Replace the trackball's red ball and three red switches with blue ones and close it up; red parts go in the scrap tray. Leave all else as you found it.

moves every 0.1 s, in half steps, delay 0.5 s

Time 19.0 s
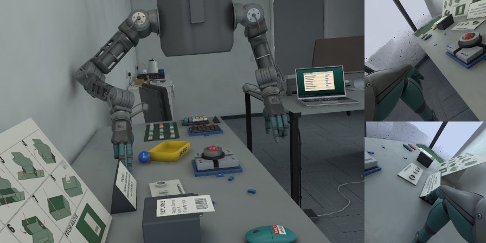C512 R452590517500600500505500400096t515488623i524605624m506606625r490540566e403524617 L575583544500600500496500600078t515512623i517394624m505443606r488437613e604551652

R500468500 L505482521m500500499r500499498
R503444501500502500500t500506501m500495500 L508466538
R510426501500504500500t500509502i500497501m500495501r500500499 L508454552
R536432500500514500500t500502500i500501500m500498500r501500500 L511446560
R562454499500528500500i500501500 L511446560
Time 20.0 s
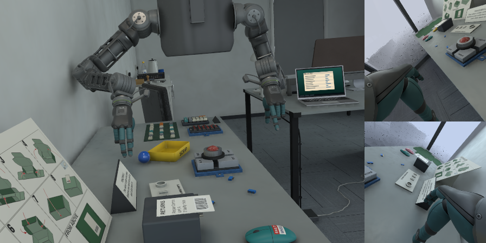C512 R455576517500600500501500400084t515498625i524596626m506597626r490540566e401522616 L577574554500600500496500600071t515512623i515396624m506457574r490460566e608549660

R592500504501538502500
R592502504501538502500
R590500502500538500500 L500500500
R589500503500538500500
R589500503498538501500e606490472
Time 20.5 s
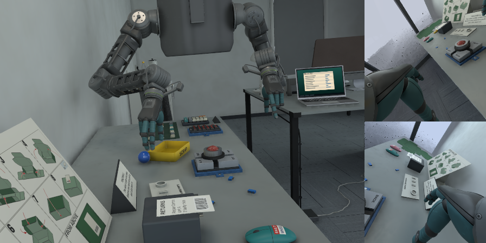C512 R477574517501600500468500405088t515495624i524598626m506598625r490540566e421533607 L579567562500600500496500600071t515512623i515396624m506457574r490460566e610548666

R586500502498536501500
R579500503500532500500
R560502503500524500500
R540504502500516500500e544482487
R519502499500510500500e516484484
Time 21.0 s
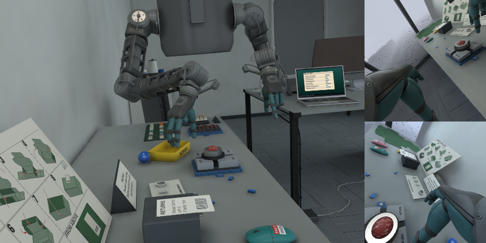C512 R501574518501600501437501422088t515495624i524598626m506598625r490540566e449537598 L579567562500600500496500600071t515512623i515396624m506457574r490460566e610548666

R506502498e503488486
R502500499e496492491
Re493494493
R500500500
hold
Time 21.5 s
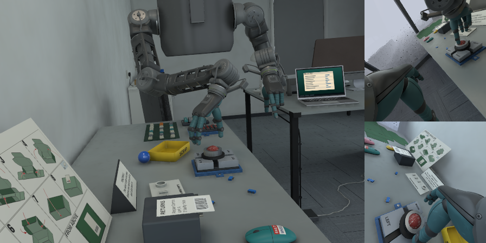C512 R519574518500600500420500440088t515495624i524598626m506598625r490540566e470532593 L579567562500600500496500600071t515512623i515396624m506457574r490460566e610548666

hold
R501506502500506500500e502494496
R501510502500512500500e507490493
R500516500500520500500e514486488
R502522499500526500500e523482487
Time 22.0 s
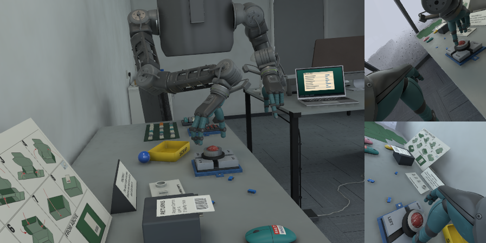C512 R520574518500600500419500442088t515495624i524598626m506598625r490540566e470530591 L579567562500600500496500600071t515512623i515396624m506457574r490460566e610548666

R502528499500532500500e529478485
R503530501500534500500e533474488
R500526500500530500500e530476487
R500520500500524500500e524476489
R500514500500518500500e516482492
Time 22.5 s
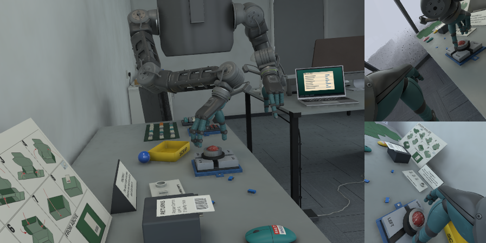C512 R520577518500600500413500451088t515495624i524598626m506598625r490540566e471529589 L579567562500600500496500600071t515512623i515396624m506457574r490460566e610548666

R502508499500512500500e512484492
Re505494497
hold
hold
hold
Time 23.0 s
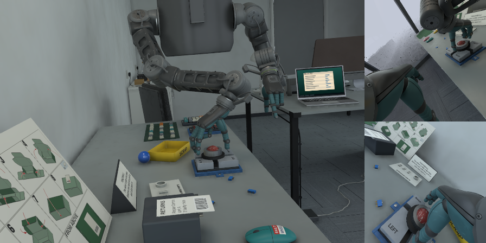C512 R520583518500600500403500475088t515495624i524598626m506598625r490540566e478523586 L579567562500600500496500600071t515512623i515396624m506457574r490460566e610548666

Rt500506500i500496500m500495500
hold
Ri500496500m500495500
Rt500505500i500496500m500495500
Rt500505500i500496500m500495500
Rt500505500i500496500m500495500
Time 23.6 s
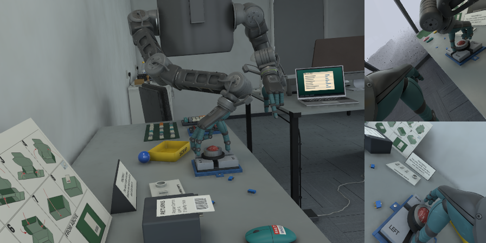C512 R520584518500600500402500478088t515495624i524598626m506598625r490540566e480521585 L579567562500600500496500600071t515512623i515396624m506457574r490460566e610548666

Rt500505500i500496500m500495500
Rt500505500i500496500m500495500
Rt500505500i500496500m500495500
Rt500505500i500496500m501495500
Rt500504500i500496500m501495500
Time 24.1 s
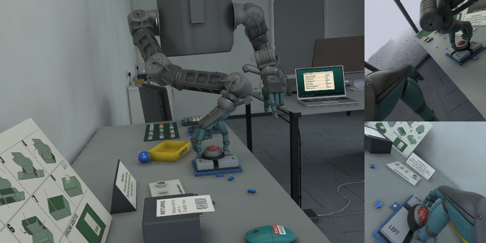C512 R520584518500600500402500478071t515505624i524591626m506589625r490540566e480521585 L579567562500600500496500600071t515512623i515396624m506457574r490460566e610548666

Rt500499500i500496500m500495500
Ri500496500m500495500
Ri500495500m500501500
R500500500i500495500m500501500
Ri500499500
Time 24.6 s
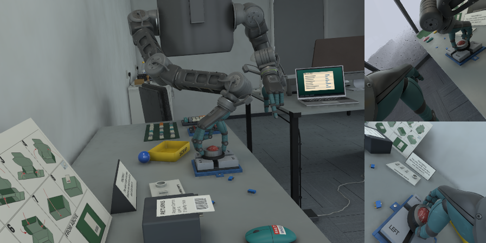C512 R520584518500600500402500478058t515511624i524585626m506582625r490540566e480521585 L579567562500600500496500600071t515512623i515396624m506457574r490460566e610548666

Rt500512499i499495499m500493499r500500499
Rt501525497i499489498m500487497r500500497
Rt502533493i499484497m499484495
Rm499485496r500500497
Rt502533493i498482497m499483496r500500497
R500502500
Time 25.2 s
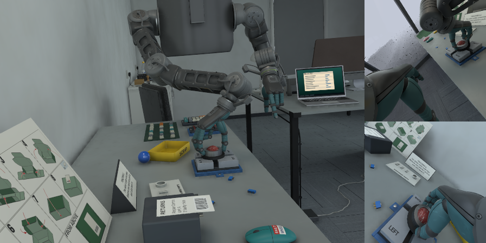C512 R520584518500600500402500478056t515509624i524580626m506581625r490540566e480521585 L579567562500600500496500600071t515512623i515396624m506457574r490460566e610548666

R500506500500496500500r500500497e493496497
R502506499500474500500e463496488
R500506500500448500500r500501497
R500504500500420500500
R501504497500400500500
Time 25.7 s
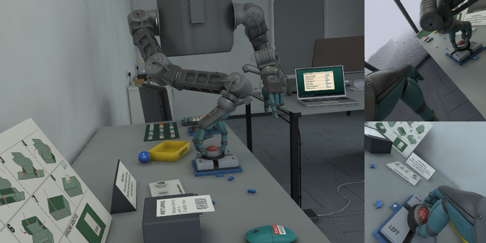C512 R520584518500600500402500478051t515513624i524579625m506578625r490540562e480521585 L579567562500600500496500600071t515512623i515396624m506457574r490460566e610548666

R501502497500390500500t496533492m502486496r500501498e380502494
R502502499500388500500
R500502500500390500500e390478494
R499500503500390500500
R499500503500390500500
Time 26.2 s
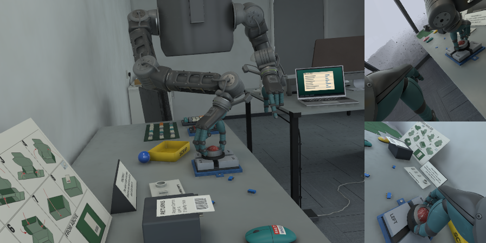C512 R520584518500600500419500441051t519512624i523579625m504576625r490541558e468522583 L579567562499600500496500600071t515512623i515396624m506457574r490460566e610548666

R499500503502392499500e428454493
R498500501502400499500
R498500501500410500500
R499500503500420500500
R498500501502428499500
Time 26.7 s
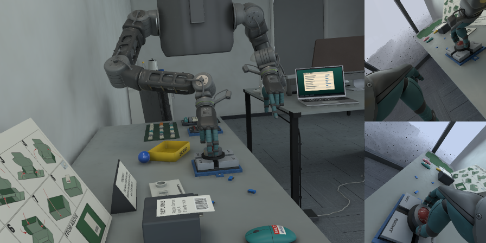C512 R520584518500600500503500400051t515512624i524578625m506578625r490542556e441519583 L579567562500600500496500600071t515512623i515396624m506457574r490460566e610548666

R498500501502434499500
R497500499500438500500
R497500499500436500500
R497500499500434500500
R497500499500432500500t502532493m500483495r500501500
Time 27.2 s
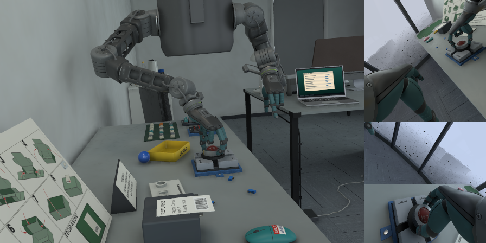C512 R520584518499600500575501434051t514513624i524579625m506578625r490542556e429508580 L579567562500600500496500600071t515512623i515396624m506457574r490460566e610548666

R497500499501422502500
R497500499501408502500
R498500501500422500500
R498500501500460500500
hold
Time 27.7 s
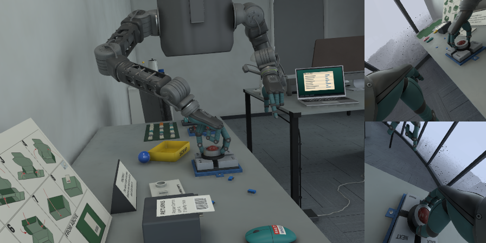C512 R520584518500600500599500485051t514513624i524579625m506578625r490542556e433507577 L579567562500600500496500600071t515512623i515396624m506457574r490460566e610548666

hold
Rt502531493i498484497m501484495
Rt501515498i499492499m501492498
Rt500499500i500501500m500500501
Rt500498500i500502500m500502500
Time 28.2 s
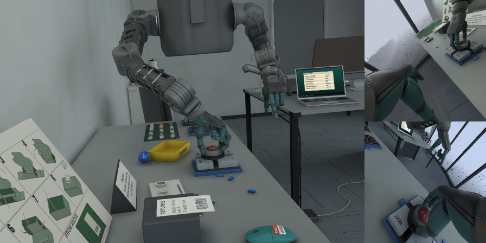C512 R520584518501600500592499540051t514513624i524579625m505578625r490543556e451508574 L579567562500600500496500600071t515512623i515396624m506457574r490460566e610548666

Rt500496500i500504500m500504500
Rt500490500i500511500m500511500r500499503
Rt501489500i500514500m500514500r500499505
Rt501494500i500508500m501509500r500499505
Rr500499505
R502498499500516500500t500501500i500498500m501499500r500499505
R501498497500540500500t500501500r500499504
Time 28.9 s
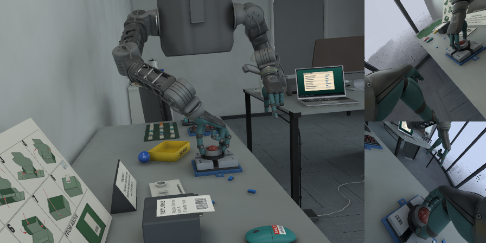C512 R520584518500600500592500539057t514510624i524581625m505581626r490543556e451508574 L579567562500600500496500600071t515512623i515396624m506457574r490460566e610548666

R497500499500562500500
R497500499500574500500r500499501
R498500501500578500500
R500500500499574498500
R501500502499570498500e459494511
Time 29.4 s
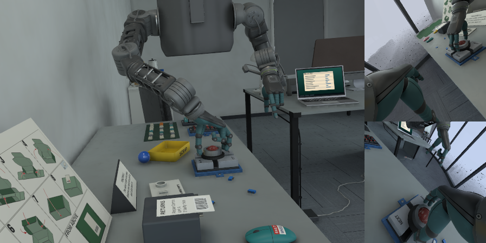C512 R520584518500600500593500536076t515501624i524592626m506593626r490541563e450508574 L579567562500600500496500600071t515512623i515396624m506457574r490460566e610548666

R501500502500566500500
R501500502502566499500
R501498497499568498500
R499500498500568500500
R502500499500574500500
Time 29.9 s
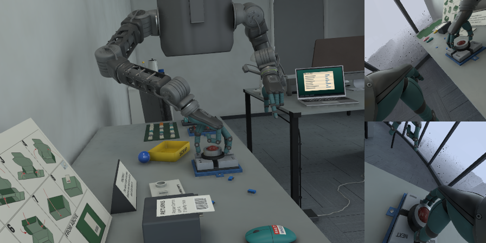C512 R520584518499600500597501475075t515502624i524591626m507592626r490540566e433508578 L579567562500600500496500600071t515512623i515396624m506457574r490460566e610548666

R502500499500588500500
R502500499497600499500
R500500500497606499500
R499500498500608500500e584534504
R499500498501610502500
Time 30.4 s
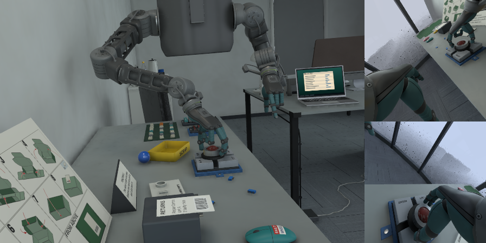C512 R520584518500600501566501425075t515502624i524591626m507592626r490540566e429511581 L579567562500600500496500600071t515512623i515396624m506457574r490460566e610548666

R500500500501610502500
R501502502501608502500e616508501
R499504503501608502500
R501502502501608502500e615462485
R502502503501592502500e596444479
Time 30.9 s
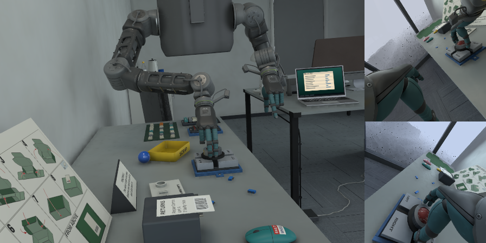C512 R520584518501600500485501401075t515502624i524591626m507592626r490540566e442522584 L579567562500600500496500600071t515512623i515396624m506457574r490460566e610548666

R499496498499554503500
R498498501
hold
hold
Rt500506500i500496500m500495500
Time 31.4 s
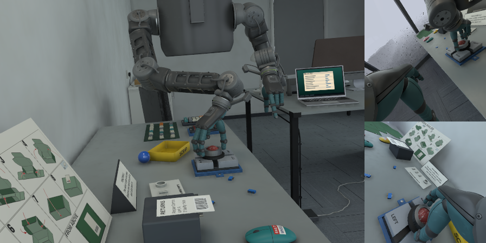C512 R520584518501600500410501456075t515502624i524591626m507592626r490540566e471522584 L579567562500600500496500600071t515512623i515396624m506457574r490460566e610548666

R499500498
Ri500496500e496492493
Rt500505500i500496500m500495500
Rt500505500i500495500m500495500
Rm500495500
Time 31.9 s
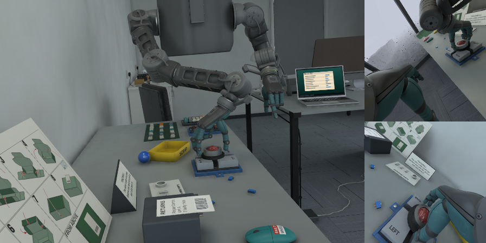C512 R520584518500600500402500479075t515502624i524591626m507592626r490540566e478517582 L579567562500600500496500600071t515512623i515396624m506457574r490460566e610548666

Rt500505500i500495500m500495500
Rt500499500i500495500m500494500
Ri500495500m500494500
Ri500495500m500500499
Rt500509500i499498500m500497499
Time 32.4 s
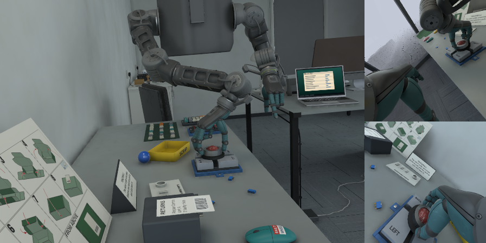C512 R520584518500600500402500478060t515510624i524585626m506584626r490540566e478516581 L579567562500600500496500600071t515512623i515396624m506457574r490460566e610548666

Rt501518498i499496499m500494498r500500497
Rt501525497i499492499m500489498
Ri499490499
Rt501523496i499488498m499487497r500500497
hold
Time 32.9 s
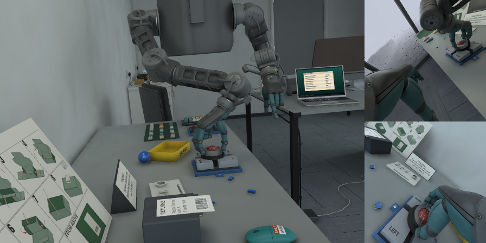C512 R520584518500600500402500479056t515509624i524579626m506579626r490540566e477516581 L579567562500600500496500600071t515512623i515396624m506457574r490460566e610548666

Rr500500497
hold
Rm500488497r500501497
hold
hold
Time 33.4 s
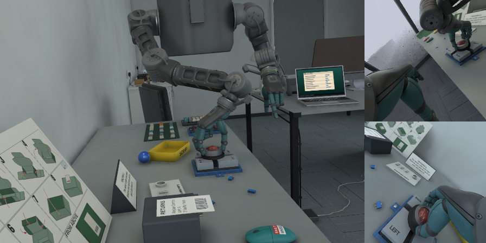C512 R520584518500600500402500478052t515513624i524579625m506579625r490540562e478516581 L579567562500600500496500600071t515512623i515396624m506457574r490460566e610548666

Rr500501498
R500498500500490500500
R500500500500466500500
R499500498500440500500t500523496r500502499
R499500498500414500500
R499500498500400500500e390498490
R498500501500392500500
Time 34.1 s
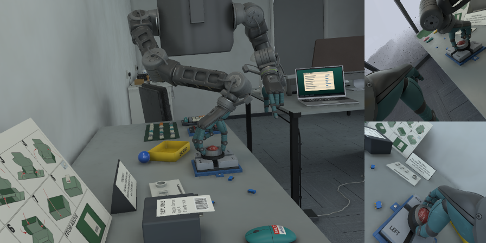C512 R520584518500600500402500478052t515512624i524579625m506579625r490541557e478516581 L579567562500600500496500600071t515512623i515396624m506457574r490460566e610548666

R498500501500392500500
R497500499500392500500e398472496
R497500499500392500500
R497500499500390500500e420458496
R497500499500396500500
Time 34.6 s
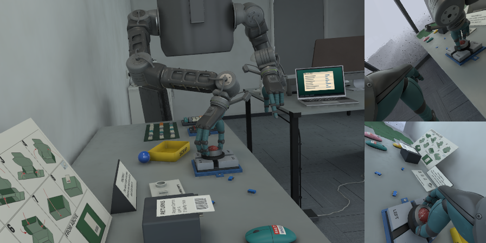C512 R520584517500600500430500428052t515512624i524578625m506579625r490544556e459518580 L579567562500600500496500600071t515512623i515396624m506457574r490460566e610548666

R497500499502408499500
R497500499502418499500e478452486
R497500499502426499500
R497500499500436500500
R498500497500442500500
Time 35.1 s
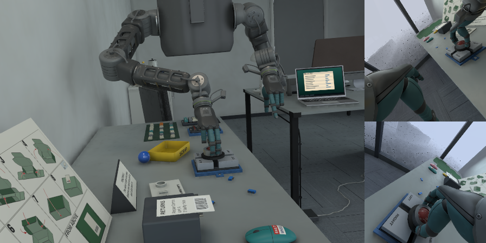C512 R520584518499600500520500402052t516512624i524579625m506579625r490544556e435511579 L579567562500600500496500600071t515512623i515396624m506457574r490460566e610548666

R498500497500444500500
R498500497500444500500
R498500497502440499500t499522497
R498500497502438499500e536548510
R498500497500432500500e552554509
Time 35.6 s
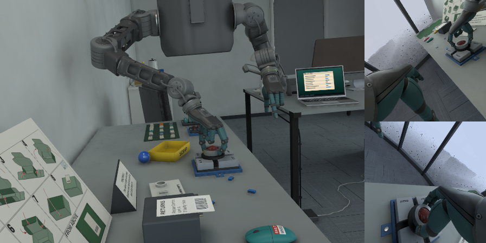C512 R520584518499600500579501439052t515513624i524579625m506579625r490544556e430500576 L579567562500600500496500600071t515512623i515396624m506457574r490460566e610548666

R499500498501416502500
R499500498500412500500
R499500498502444499500
R498500501502480499500
hold
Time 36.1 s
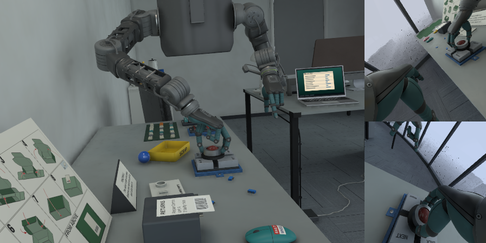C512 R520584518500600500599500487052t516513624i524579625m506579625r490544556e435504576 L579567562500600500496500600071t515512623i515396624m506457574r490460566e610548666

R499500498
hold
hold
Rt500515498i499493499m500492498
Rt500503500i500498500m500498500
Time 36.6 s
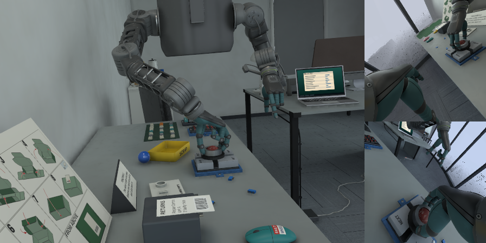C512 R520584518501600500592499540052t514513624i524579625m506579625r490544556e451508574 L579567562500600500496500600071t515512623i515396624m506457574r490460566e610548666

Rt500498500i500502500m500501500
Rt500496500i500503500m500503500
Rt500494500i500506500m500506500r500499501
Rt500490500i500512500m500512500r500498505
Rt501493500i500509500m500509500r500499505
Rm500505500r500499505
Rr500499505
Rr500499505
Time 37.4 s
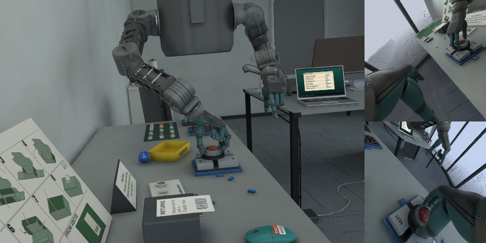C512 R520584518500600500592499539056t514510624i524581625m506582625r490544556e451508574 L579567562500600500496500600071t515512623i515396624m506457574r490460566e610548666

R500500500500506500500r500499504
R500498500498530501500
R500498500498554501500
R497500499500570500500
R500500500502578499500
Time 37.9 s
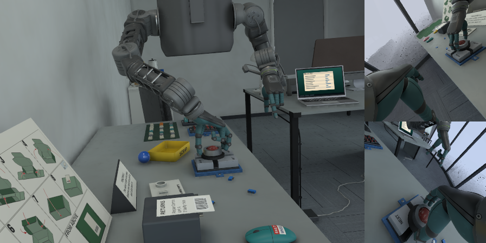C512 R520584518501600500592499539075t515502624i524592625m506592626r490541562e451508574 L579567562500600500496500600071t515512623i515396624m506457574r490460566e610548666

R500500500500578500500e439484510
R500500500500570500500
R500500500499564498500e468494510
R501500502501564497500
R501500502502566499500
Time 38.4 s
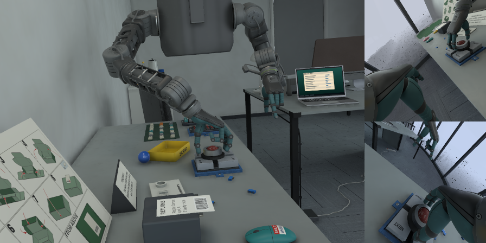C512 R520584517499600500600501508075t515502624i524592625m506592626r490540566e440509577 L579567562499600500496500600071t515512623i515396624m506457574r490460566e610548666

R500500500500568500500
R502500499500570500500
R502500499499582498500
R501500497499598498500
R499500498498608501500e560542508
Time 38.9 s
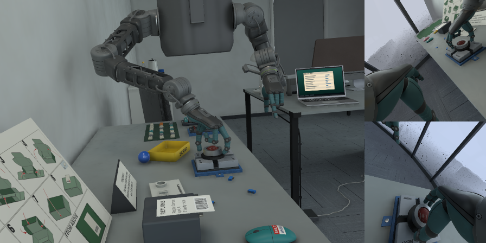C512 R520584518500600500585500448075t515502624i524592625m506592626r490540566e429507579 L579567562500600500496500600071t515512623i515396624m506457574r490460566e610548666

R499500498498610501500
R501498497498610501500
R500500500500608500500e604524500
R501502502501608502500
R500500500501608502500
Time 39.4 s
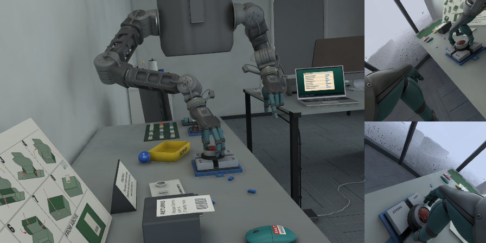C512 R520584518501600501532501405075t515502624i524592625m506592626r490540566e433517583 L579567562500600500496500600071t515512623i515396624m506457574r490460566e610548666

R501502502501608502500e621480498
R501502504501604502500e611452486
R499498503501570502500
R498498501501530502500
R498502501
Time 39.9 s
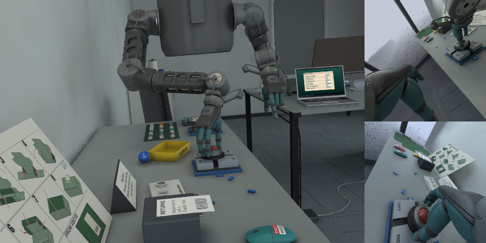C512 R520583517501600500439500421075t515502624i524592625m506592626r490540566e456524584 L579567562500600500496500600071t515512623i515396624m506457574r490460566e610548666

hold
hold
hold
hold
Rt500505500i500494500m500495500e495494496
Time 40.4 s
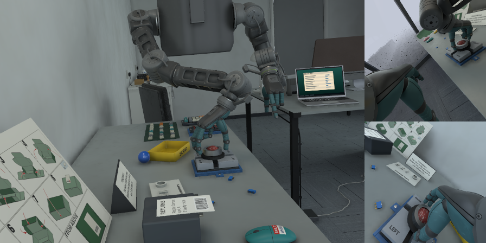C512 R520583518500600500402500479075t515502624i524592625m506592626r490540566e478517582 L579567562500600500496500600071t515512623i515396624m506457574r490460566e610548666

R500500500
R497498499t500505500i500494500m500495500
Rt500505500i500494500m500495500
Rt500505500i500494500m500495500
Ri500495500m500495500
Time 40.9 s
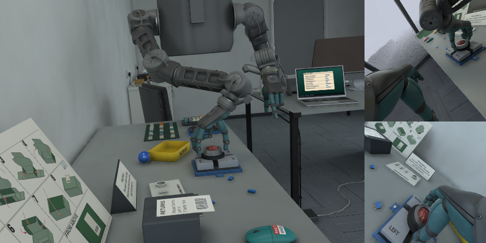C512 R520584518500600500402500479075t515502624i524592625m506592626r490540566e478517582 L579567562500600500496500600071t515512623i515396624m506457574r490460566e610548666

Rt500504500i500495500m500495500
Rt500499500i500499500m500495500
Rm500495500
Rm500494500
Rt500508500i499497500m500497499
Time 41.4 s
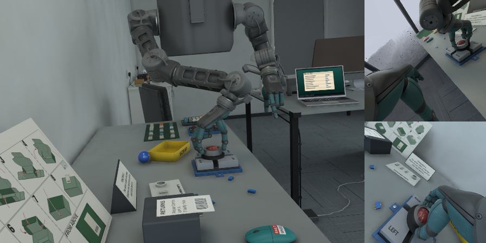C512 R520583518500600500402500479059t515509624i524582625m506584626r490540566e478517581 L579567562500600500496500600071t515512623i515396624m506457574r490460566e610548666

Rt501516499i499493500m500494498r500500497
Rt501524497i499489499m500490497
Rr500500497
Rt501523497i499487498m500487497r500500497
hold
Rr500500497
